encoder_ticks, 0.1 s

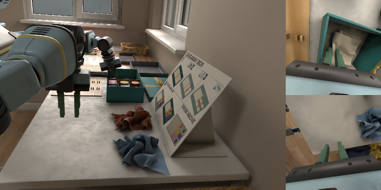R joints 132 43 -78 116 102 -102 -15, 454 -175 142, 0 0 -100, 100 0 0, 28. L joints 125 67 -91 84 86 -74 108, 603 482 32, 27 0 -96, 96 1 27, 11. Torso joints 266. Base. Camera 552 -815 444, 15 92 -35, 99 -14 7
3554,2535,1158,3368,3210,885,1876,28,3475,2809,1009,3007,3022,1210,3282,11,266,0,0,2048

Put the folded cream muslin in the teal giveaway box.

3554,2535,1158,3368,3210,885,1876,28,3476,2805,1010,2999,3023,1208,3278,16,266,0,0,2048
